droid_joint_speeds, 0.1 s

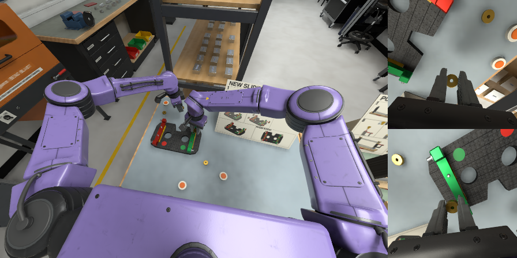R joints 103 2 61 83 87 76 -109, 469 57 95, 0 0 -100, 33 94 0, 23. L joints 97 35 66 80 -61 -70 -7, 606 168 98, 14 -14 -98, 93 37 8, 23. Torso joints 824. Base. Head 9 58. Camera 119 12 675, 52 8 -85, 16 -99 0

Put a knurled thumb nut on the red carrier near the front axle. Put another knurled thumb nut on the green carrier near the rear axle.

[-0.14, -0.11, -0.06, -0.17, -0.02, -0.07, -0.27, 1.00, 0.13, 0.24, -0.23, 0.08, 0.67, -0.15, 1.49, 1.00, 0.006, 0.000, 0.000, 0.00, 0.00, 0.00]
